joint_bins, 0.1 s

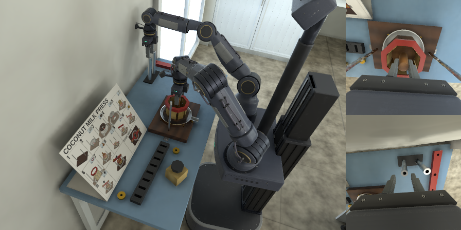R joints 12 51 10 34 -28 93 -1, 626 -372 199, -1 0 -100, -13 -99 0, 42. L joints -28 45 21 90 -31 66 54, 403 -79 141, 0 0 -100, -15 -99 0, 25. Torso joints 477. Base. Camera 303 865 1005, 9 -69 -72, -98 -19 7

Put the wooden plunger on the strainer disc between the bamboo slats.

130 126 128 136 128 120 129 98 128 128 128 128 128 128 128 0 128 128 128 128
